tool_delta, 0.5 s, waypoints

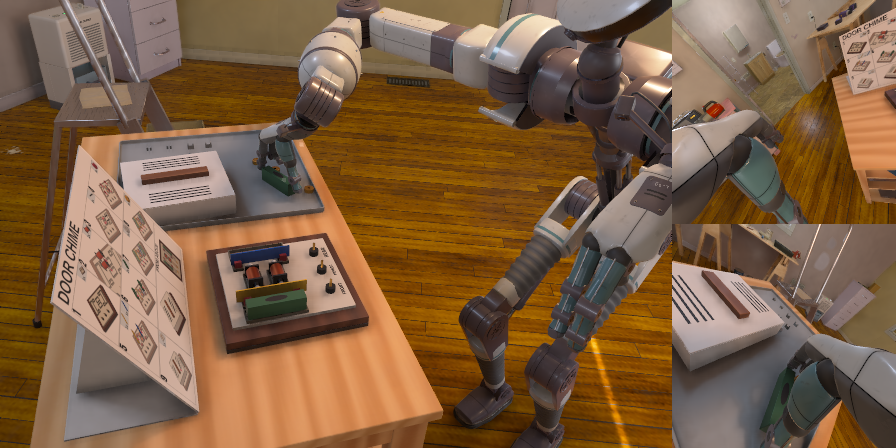R -109 694 1199, 0 100 0, -68 0 73, 84, tips 22 -13 152, 22 127 154, 9 55 93. L 324 438 494, 0 100 0, 72 0 70, 119, tips 22 14 152, 30 -130 154, 6 -130 154. Base. Camera 732, 3 57 82, 100 -5 0

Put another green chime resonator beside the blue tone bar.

R500500499499500499486t500511501i500492501m500500499 L500500500500500501500 B500500500
